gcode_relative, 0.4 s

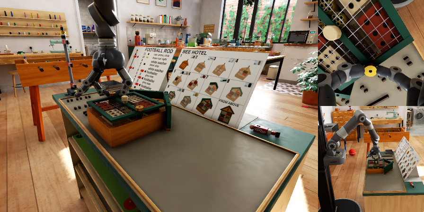R 514 239 109, 0 0 -100, -67 74 0, 21, tips 0 -24 158, 30 123 159, 0 20 160, -30 124 158. Camera 186 -328 309, 67 65 -36, 69 -72 0

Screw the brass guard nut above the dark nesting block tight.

G91 G1 X0.9 Y0.0 Z-0.3 A0.0 B0.1 C-47.8 S3.7
M100 (thumb) 0.0 9.9 -3.9
M100 (index) 0.0 -12.6 9.9
M100 (middle) 0.0 -11.4 -6.6
M100 (ring) 0.0 -12.8 10.4
